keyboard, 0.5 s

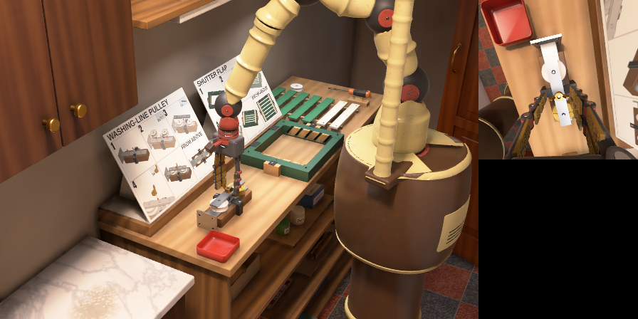R -25 1052 1726, 0 100 0, -77 0 64, 52. Base. Camera 1148, 0 49 87, 100 -1 0

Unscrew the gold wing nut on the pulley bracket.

> a1 e40 x40
